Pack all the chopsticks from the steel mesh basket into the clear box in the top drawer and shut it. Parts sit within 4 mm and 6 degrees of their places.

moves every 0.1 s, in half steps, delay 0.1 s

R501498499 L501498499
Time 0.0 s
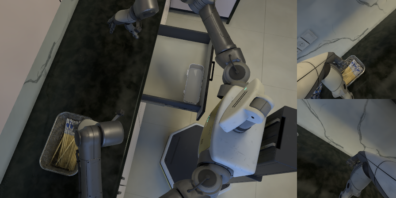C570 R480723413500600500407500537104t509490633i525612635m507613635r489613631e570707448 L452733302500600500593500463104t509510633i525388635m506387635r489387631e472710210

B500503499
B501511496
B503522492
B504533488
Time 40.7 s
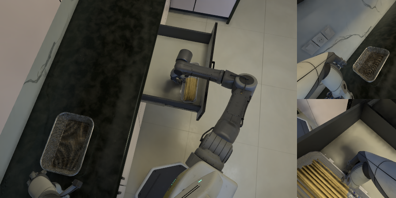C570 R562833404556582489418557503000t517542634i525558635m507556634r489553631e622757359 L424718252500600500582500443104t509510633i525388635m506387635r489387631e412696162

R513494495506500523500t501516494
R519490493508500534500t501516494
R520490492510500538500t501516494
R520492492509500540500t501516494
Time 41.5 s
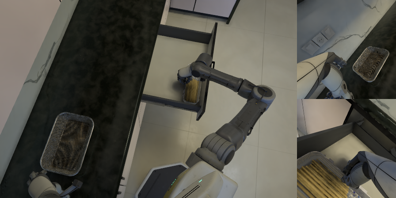C570 R567831402517599498402517507000t517542634i525558635m506556634r489554631e641758342 L424717252500600500582500443104t509510633i525388635m506387635r489387631e412696162

R508496498t500515494
Rt500515494
Rt500515494
Rt500515494
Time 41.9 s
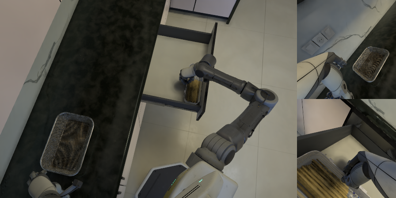C570 R568831402514599499401514507000t517543634i525558635m506556634r489554631e642759341 L424717252500600500582500443104t509510633i525388635m506387635r489387631e412696162

Rt499495499i499504500m500504500r500504500
Rt500497499m499504500r501504500
Rt500497498m499504500
Rt499492500i499504500m500504500r500504500
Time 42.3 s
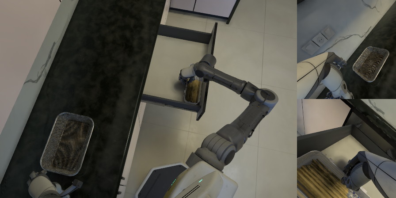C570 R568831402514599499401514507005t517540632i524561635m505560634r490557631e642759341 L424717252500600500582500443104t509510633i525388635m506387635r489387631e412696162

Rt498491501i500504500m501504499
Rt499493502m501504500r499503500
Ri501503500m501505501r499503500
Ri500503500m500506502r500503500
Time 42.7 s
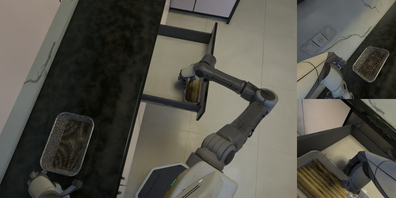C570 R568831402514599499401514507019t515531634i524566635m506566634r489561631e642758341 L424717252500600500582500443104t509510633i525388635m506387635r489387631e412696162

Ri500504500r500503500
Ri500504500m500503501r500503500
Rr500503500
Rr500504500
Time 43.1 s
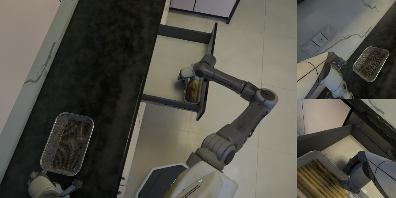C570 R568831402514599499401514507024t515531634i525570635m506570635r489565631e642759341 L424717252500600500582500443104t509510633i525388635m506387635r489387631e412696162

Rr500504500
Rr500504500
R499486497r500503500
R499466497r500502500
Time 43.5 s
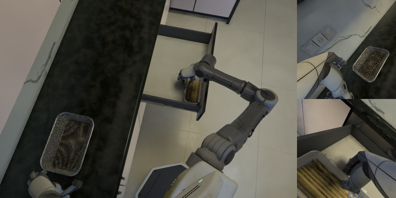C570 R568831402514599499401514507024t515531634i525571635m506571635r489570631e642759341 L424717252500600500582500443104t509510633i525388635m506387635r489387631e412696162

R501442498
R502420497
R501406498
R499400497
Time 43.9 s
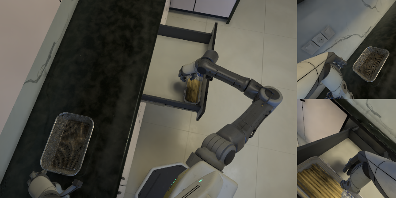C570 R568816402514599499401514508024t515531634i525571635m506571635r489571631e645751341 L424717252500600500582500443104t509510633i525388635m506387635r489387631e412696162

R502400497
R507400493499500502500
R527414482499502504500
R557438466500504510500e540502445
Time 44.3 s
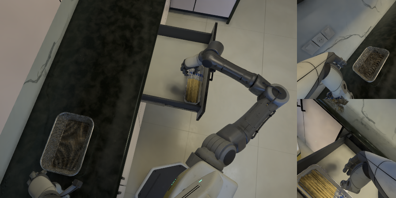C570 R569798402513599500401513508024t515531634i525571635m506571635r489571631e647745340 L424717252500600500582500443104t509510633i525388635m506387635r489387631e412696162

R583466452501506513500e554520413
R597484442501508513500
R601494440500508514500e542560388
R601498440502508516500e527572388
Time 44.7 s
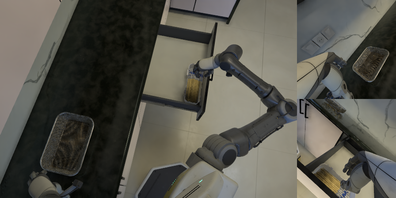C570 R587791391503600501401502513024t515531634i525571635m506571635r489571631e659752318 L424717252500600500582500443104t509510633i525388635m506387635r489387631e412696162

R600500442502508516500e514580391
R599502439500508514500e505572397
R588520446500508514500e499558410
R569546459499508512500
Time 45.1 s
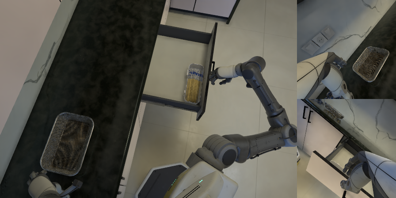C570 R605792381492600503402492518024t515531634i525571635m506571635r489571631e661764301 L424717252500600500582500443104t509510633i525388635m506387635r489387631e412696162

R544570474500506510500
R521584487500504507500
R506588495499502504500
R501584498499502504500
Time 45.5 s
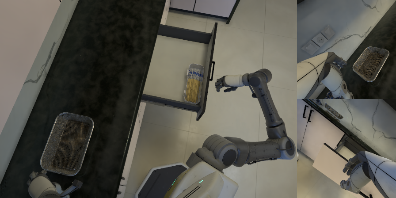C570 R612806376486599503404485522024t515531634i525571635m506571635r489571631e658773289 L424717252500600500582500443104t509510633i525388635m506387635r489387631e412696162

R498568499501502503500
R487548501501502503500
R479530503502502501500
R471518504
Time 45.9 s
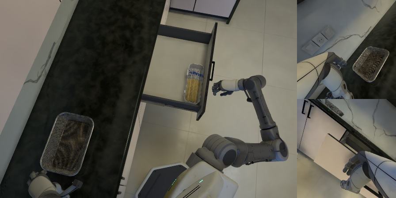C570 R610820377483598503404483523024t515531634i525571635m506571635r489571631e654780287 L424717252500600500582500443104t509510633i525388635m506387635r489387631e412696162

R467512506
R467508506
R466504508502500501500
R456502509501500506500
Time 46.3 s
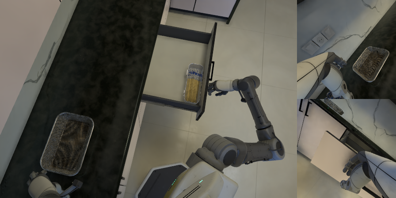C570 R604822378483598504404482523023t515531634i525571635m506569635r489571631e652783289 L424717252500600500582500443104t509510633i525388635m506387635r489387631e412696162

R447500510502500508500
R441498513502500511500
R429498515504500512500e484518520
R420496518504500515500e477522523
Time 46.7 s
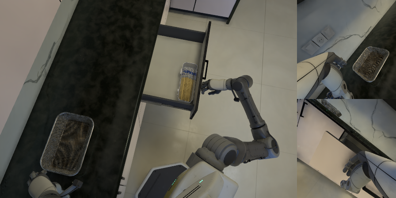C570 R591823382475597505406475523022t515531634i525571635m506567635r489571631e648788292 L424717252500600500582500443104t509510633i525388635m506387635r489387631e412696163

R410496519505500518500e468532526
R403496521507500519500e458540527
R398496523507500519500e451544530
R395496523505498521500
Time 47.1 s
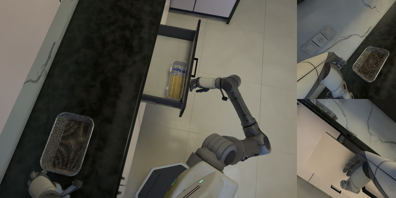C570 R575823386465593508410464523022t515531634i525571635m506566635r489571631e642794296 L424717252500600500582500443104t509510633i525388635m506387635r489387631e412696162

R395498523505498521500
R395496523505500521500
R396496521507500519500
R396498521507500519500
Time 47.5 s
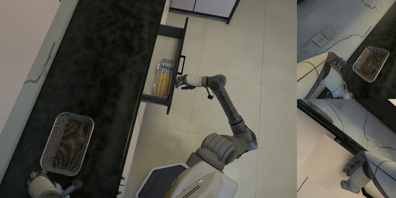C570 R553823391452587511416451521022t515531634i525571635m506567635r489571631e631802302 L424717252500600500582500443104t509510633i525388635m506387635r489387631e412696162

R398498523507500519500
R398498523505500521500
R401496522506500516500
R407496519504500512500e430526528
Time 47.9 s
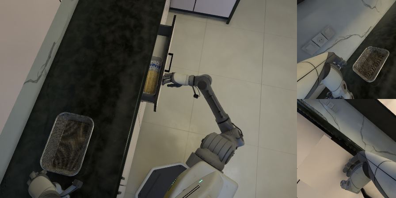C570 R532823396441579514423439519021t515531634i525571635m506564633r489571631e618810308 L424717252500600500582500443104t509510633i525388635m506387635r489387631e412696162

R418496517e437520525
R429496515
R441496513
R450496510
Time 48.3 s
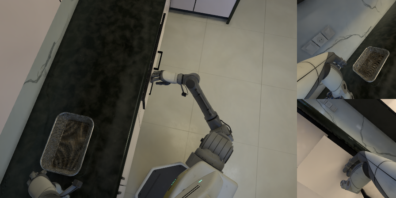C570 R515823400438577515425436518021t515531634i525571635m506566634r489571631e604814314 L424717252500600500582500443104t509510633i525388635m506387635r489387631e412696162

R461496507
R471496504
R481496504
hold
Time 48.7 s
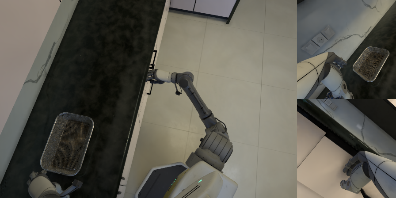C570 R508823401438577515425436518024t515531634i525571635m506570635r489571631e600814317 L424717252500600500582500443104t509510633i525388635m506387635r489387631e412696162

hold
hold
hold
hold
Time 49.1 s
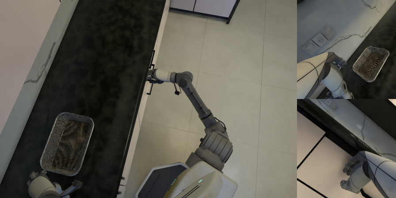C570 R508823402438577515425436518024t515531634i525571635m506571635r489571631e599814317 L424717252500600500582500443104t509510633i525388635m506387635r489387631e412696162

R522498493t500498500i500502500m500502500r500502500
R545498487t499494500i500506500m500506500r500506500
R570498482t499491500i500509500m500509500r500509500
R581498480t498490500i500510500m500510500r500510500
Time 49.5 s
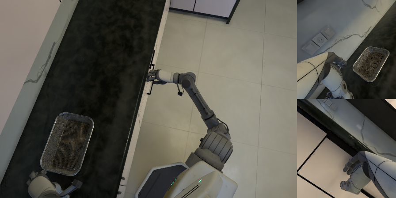C570 R516823399438577515425436518035t514525634i525577635m506576635r489577631e605814314 L424717252500600500582500443104t509510633i525388635m506387635r489387631e412696162

R585498478t498490500i500510500m500511500r500511500
R579500479t499492500i500507500e542492466
R563500485
R546500490
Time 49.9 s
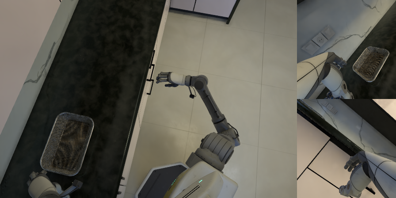C570 R532823396438577515425436518056t513515634i525587635m506587636r489587631e615812307 L424717251500600500582500443104t509510633i525388635m506387635r489387631e412696162

R523498494
R509498497
hold
hold
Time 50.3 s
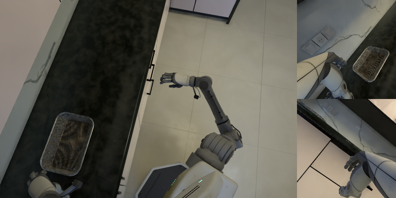C570 R535823395438577515425436518057t513514634i525587635m506587636r489588631e617811306 L424717252500600500582500443104t509510633i525388635m506387635r489387631e412696162

hold
hold
hold
hold
